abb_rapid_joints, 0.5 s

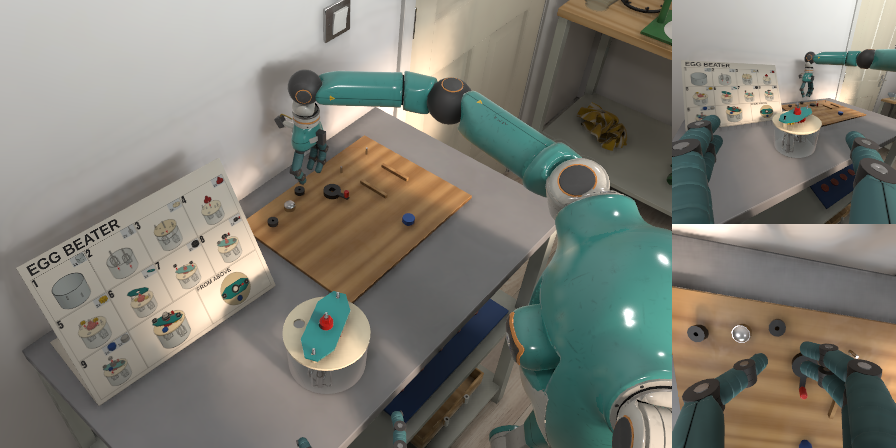R joints 89 75 -69 53 -84 90 -63, 566 -517 83, 0 0 -100, -47 -88 0, 33, tips 0 -26 145, 12 25 147, -12 25 147. L joints 24 41 18 117 -69 66 -135, 453 196 197, 36 -93 -7, -93 -37 0, 126, tips 0 75 145, 12 -74 147, -12 -74 147. Torso joints 448. Base. Camera 460 698 1170, 2 -69 -72, -100 -3 0
T_ROB_R: MoveAbsJ [88.7,74.5,-69.5,52.8,-84.3,89.7,-63.3], vmax, fine, tool0;
T_ROB_R: g_MoveTo 33.5;
T_ROB_R: Set_thumb [0.0,-25.8,145.3];
T_ROB_R: Set_index [11.5,24.7,146.6];
T_ROB_R: Set_middle [-11.5,24.9,146.9];
T_ROB_L: MoveAbsJ [24.3,40.9,17.6,116.8,-69.3,66.1,-135.2], vmax, fine, tool0;
T_ROB_L: g_MoveTo 126.1;
T_ROB_L: Set_thumb [0.0,75.1,145.4];
T_ROB_L: Set_index [11.5,-74.1,146.5];
T_ROB_L: Set_middle [-11.5,-74.1,146.5];
Set_torso [448.3];
Set_base [0.0,0.0,0.0];

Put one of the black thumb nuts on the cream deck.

T_ROB_R: MoveAbsJ [88.6,74.5,-69.4,52.7,-84.2,89.6,-63.4], vmax, fine, tool0;
T_ROB_R: g_MoveTo 33.6;
T_ROB_R: Set_thumb [0.0,-26.5,146.1];
T_ROB_R: Set_index [11.5,24.7,147.1];
T_ROB_R: Set_middle [-11.5,25.2,146.9];
T_ROB_L: MoveAbsJ [24.4,40.9,17.5,117.1,-69.4,66.0,-135.0], vmax, fine, tool0;
Set_base [-1.9,0.8,9.0];
